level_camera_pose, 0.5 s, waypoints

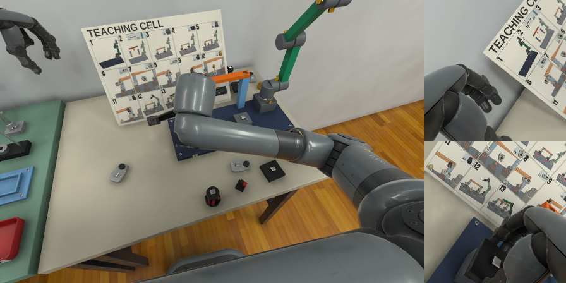R -75 435 373, 2 100 0, -31 0 95, 47, tips 16 14 124, 26 78 125, 6 78 125, -13 42 57. L -413 268 438, -1 100 0, -9 0 -100, 45, tips 17 -16 123, 26 -78 124, 6 -77 125, -13 -40 66. Base. Head -11 54. Camera 522, 0 81 58, 100 0 0
R481609343502600500469500595047t500500500i500500500m500500500r500500500 L397567359499600500491500400045t500500500i500500500m500500500r500500500 B500500500 E500500

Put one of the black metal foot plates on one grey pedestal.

R481612343502600500469500595033t504540488i498480495m500479493r500499500 L397567359499600500490500400045t501499500m500500499
